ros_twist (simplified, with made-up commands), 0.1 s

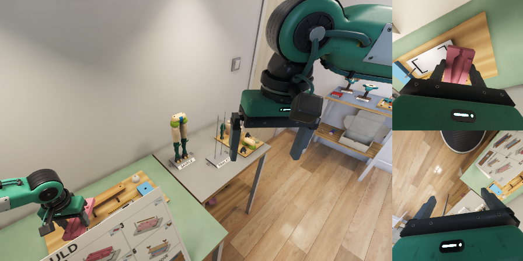R 401 -139 1246, 0 0 -100, 0 100 0, 110. L 477 395 869, 2 -3 -100, -13 99 -3, 56. Base. Camera 143 -1 1480, 82 -2 -57, -3 -100 0

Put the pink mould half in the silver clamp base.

right_twist: {linear: {x: 0.000, y: 0.000, z: 0.000}, angular: {x: 0.00, y: 0.00, z: 0.00}}
right_gripper: {position: 0.110}
left_twist: {linear: {x: 0.070, y: -0.106, z: 0.004}, angular: {x: -0.08, y: -0.02, z: -1.51}}
left_gripper: {position: 0.045}
cmd_vel: {linear: {x: 0.000, y: 0.000}, angular: {z: 0.00}}
